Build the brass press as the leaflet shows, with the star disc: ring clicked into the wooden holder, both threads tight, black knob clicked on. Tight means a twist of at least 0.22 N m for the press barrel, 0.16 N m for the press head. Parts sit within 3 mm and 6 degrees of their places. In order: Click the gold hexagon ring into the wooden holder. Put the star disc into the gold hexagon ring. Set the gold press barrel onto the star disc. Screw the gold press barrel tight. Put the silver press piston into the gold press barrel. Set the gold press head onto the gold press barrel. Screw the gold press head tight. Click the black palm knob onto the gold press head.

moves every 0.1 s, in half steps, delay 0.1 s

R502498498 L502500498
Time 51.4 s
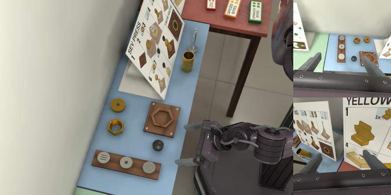C558 R546826603435565460468525591110e643733593 L529803392429567520526499596110e648780391

L496506502
L488514510500502500495
L476528522500506500500
L462542536500510498491
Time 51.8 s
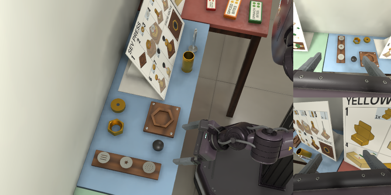C558 R546826604435565460468525591110e643733593 L527806394429567521528499596110e647781392

L450556546498512498500
L442564552498512498490
L438570556498512498500e444532520
L438570558500514498496e442528510
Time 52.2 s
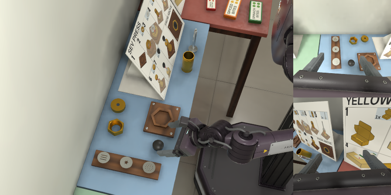C558 R546826604435565460468525591110e643733593 L515819405433569527536500593096e638787393

L438568560500514500500e442516474
L438568558498514500495e436506442
L438568556498514500500e422500434
L438568556500514500496e410498442
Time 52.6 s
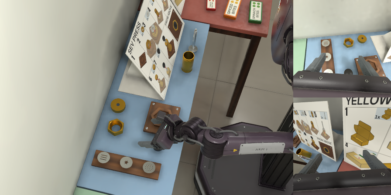C558 R546826604435565460468525591110e643733593 L501834419437570533546500589087e624791388

L438570558500514500500e400496456
L438570558500512500497e394492472
L442564554500512500500e396488484
L450556548500512500500e400486494
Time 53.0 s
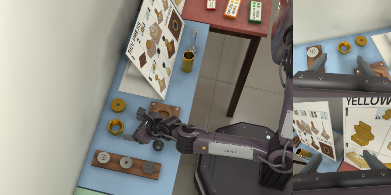C558 R546826604435565460468525591110e643733593 L487850432441571539555500583080e603790379

R504496496 L460542534500508500500e422490506
L474528520500506500500
L488514512
hold
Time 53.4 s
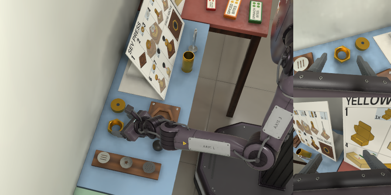C558 R546826604435565460468525591110e643733593 L479859439444571542560500580080e587788380

hold
hold
hold
L500500498
L498502498
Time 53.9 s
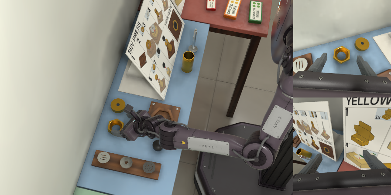C558 R546826604435565460468525591110e643733593 L479859439444571542560500580080e586788380

L496508502
L492516506502500500500e478496508
L486526512e466494512
L480532512e462498522
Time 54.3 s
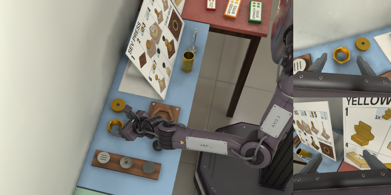C558 R546826604435565460468525591110e643733593 L478861441444571543560500580080e584788381

L482532512e464498524
L486528510e466494520
L490522506
L492516504
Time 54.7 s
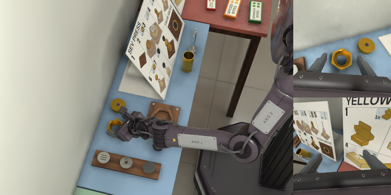C558 R546826604435565460468525591110e643733593 L474868444444571543560500580080e576787385

hold
L500500500
hold
hold
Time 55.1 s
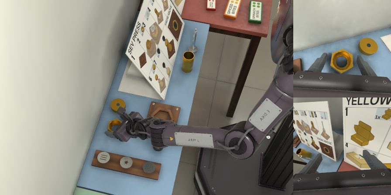C558 R546826604435565460468525591110e643733593 L472871445444571543560500580080e574787388

hold
hold
L502498496
L502498494
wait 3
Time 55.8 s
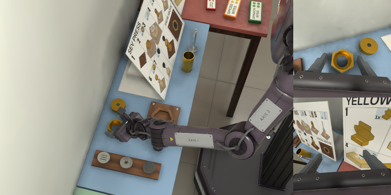C558 R546826604435565460468525591110e643733593 L472870444444571543560500580080e574787387

L502500500
L504500502500500500460
L504498500500500500460
L502498498500500500460
hold
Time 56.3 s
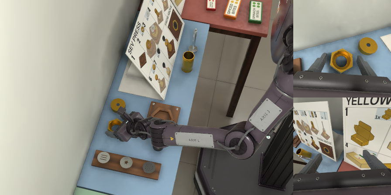C558 R546826604435565460468525591110e643733593 L473871444444571543560500580079e574787388

L502498498500500500460
L502498498500500500460
L502496498500500500490
L502486498500498500490
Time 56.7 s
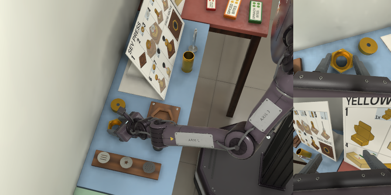C558 R546826604435565460468525591110e643733593 L473871444444571543560500580058e574787388

L502472498500498500490
L510456500502498500500
L526450504502494500500
L554462508500486500500
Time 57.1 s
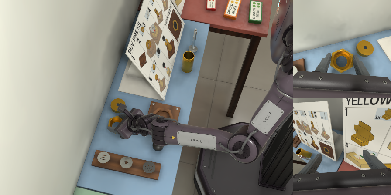C558 R546826604435565460468525591110e643733593 L474864445443571542559499581058e576787384

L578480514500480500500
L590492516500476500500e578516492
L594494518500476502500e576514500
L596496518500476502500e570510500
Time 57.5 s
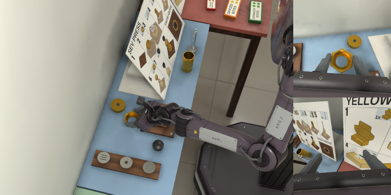C558 R546826604435565460468525591110e643733593 L491860448438572532545500589058e591789379

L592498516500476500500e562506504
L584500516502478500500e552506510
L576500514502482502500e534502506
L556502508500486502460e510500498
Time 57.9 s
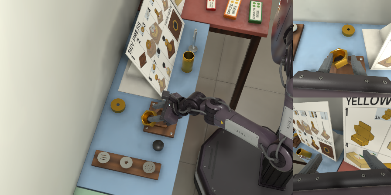C558 R546826604435565460468525591110e643733593 L510860452433571521529499596048e605790379

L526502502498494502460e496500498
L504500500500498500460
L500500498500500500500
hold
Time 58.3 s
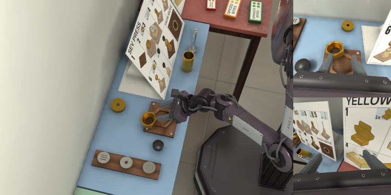C558 R546826604435565460468525591110e643733593 L515860453432571518525500597042e607790379

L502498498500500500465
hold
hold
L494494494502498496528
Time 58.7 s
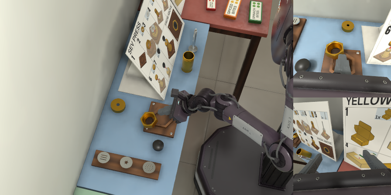C558 R546826604435565460468525591110e643733593 L515860453432571518525500597000e607790379

L488490492502496490540
L484490490502494488540
L484490488502494486540
L486492488502492484540
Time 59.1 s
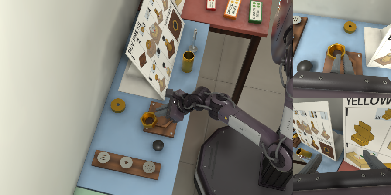C558 R546826604435565460468525591110e643733593 L513858451436575516521497598015e606790379

L486496488504492484540
L486500490504492484540
L486504490504492482527
L484508492504494484500
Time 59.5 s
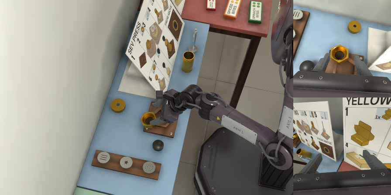C558 R546826604435565460468525591110e643733593 L509858449445582515515492599072e605791381

L486512494502494488500
L486520496
L484528498500500498500
L486528500
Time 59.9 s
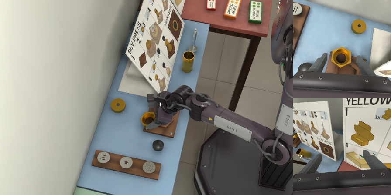C558 R546826604435565460468525591110e643733593 L505862448451586514511490599078e603793387

L490524500
L496514500
hold
hold
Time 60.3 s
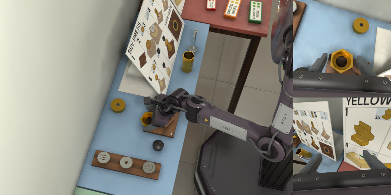C558 R546826604435565460468525591110e643733593 L503866449451586514511490599078e600794389

L502498496500500500460
L500498496500500500460
L500498498500500500460
hold
L502500498502500500460
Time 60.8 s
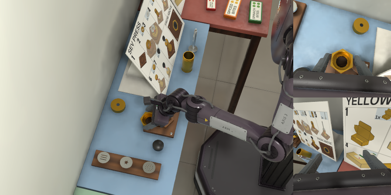C558 R546826604435565460468525591110e643733593 L503866449451586514511490599059e600794389

L502500498502500500490
L502498498500500500490
L502488498500500500490e504502504
L504476500500500502500e508500498
